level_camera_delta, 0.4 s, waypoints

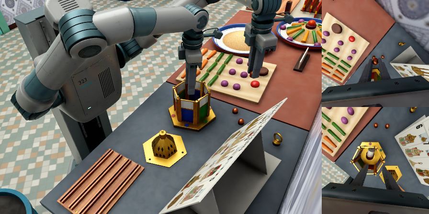R 57 617 788, -5 100 -1, 6 0 -100, 53. L 291 597 819, 0 100 0, 23 0 -97, 22. Base. Camera 794, -5 67 74, 100 8 0

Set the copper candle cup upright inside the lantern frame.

R525509533499523501500 L500500500500500500493 B500500500
